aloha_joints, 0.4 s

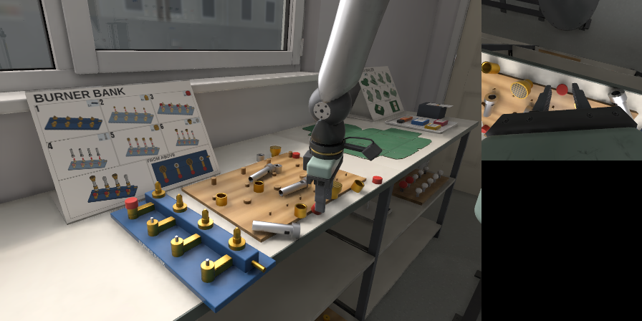R joints 30 41 -20 129 14 14 -7, 263 -307 41, -14 -10 -99, 78 60 -17, 41. Torso joints 543. Base. Camera 655 156 358, -35 -86 -36, -93 37 1
[0.530, 0.718, -0.351, 2.243, 0.240, 0.249, -0.118, 0.37, 0.543, 0.000, 0.000, 0.000]

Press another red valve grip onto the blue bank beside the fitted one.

[0.557, 0.768, -0.331, 2.201, 0.245, 0.244, -0.125, 0.37, 0.543, 0.000, 0.000, 0.000]
